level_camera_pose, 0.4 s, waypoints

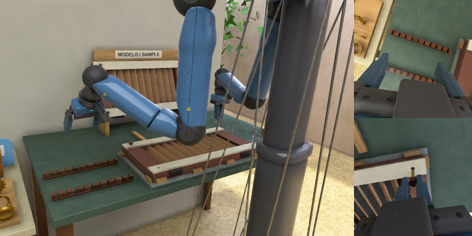R 247 440 1491, 0 100 0, 84 0 55, 16. L -312 343 947, -34 85 40, 76 0 65, 94. Base. Camera 558, 2 30 96, 100 -5 0
R562610623500600500584500555016 L422586487466585540576500565094 B500500500

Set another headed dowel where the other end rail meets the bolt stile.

R561611623500600500584500555000
